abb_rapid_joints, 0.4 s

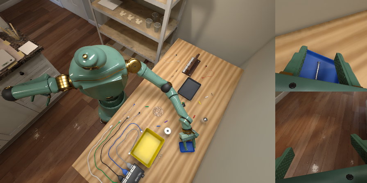R joints 167 81 66 124 -9 -146 47, 34 -565 52, 67 -54 -51, -50 -83 23, 110. L joints 57 47 -31 65 -136 47 -15, 733 468 68, 82 -4 -57, -5 -100 -1, 54. Torso joints 239. Base. Camera 671 83 1108, -41 14 -90, 31 95 1
T_ROB_R: MoveAbsJ [166.7,81.2,66.4,124.4,-8.7,-145.6,47.2], vmax, fine, tool0;
T_ROB_R: g_MoveTo 110.0;
T_ROB_L: MoveAbsJ [57.2,46.6,-31.3,65.3,-136.5,46.9,-14.8], vmax, fine, tool0;
T_ROB_L: g_MoveTo 53.6;
Set_torso [238.9];
Set_base [0.0,0.0,0.0];

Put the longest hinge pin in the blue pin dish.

T_ROB_R: MoveAbsJ [166.7,81.1,66.5,124.5,-8.8,-145.5,47.1], vmax, fine, tool0;
T_ROB_L: MoveAbsJ [54.6,57.5,-29.3,82.3,-137.3,56.0,-7.6], vmax, fine, tool0;
T_ROB_L: g_MoveTo 85.5;
